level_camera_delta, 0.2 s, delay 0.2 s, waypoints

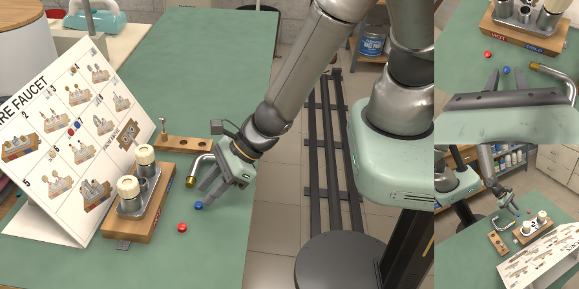R -31 603 590, -62 76 -18, -28 0 96, 33. Camera 644, -1 62 78, 100 1 0

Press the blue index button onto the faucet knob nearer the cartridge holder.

R486516494500500500500
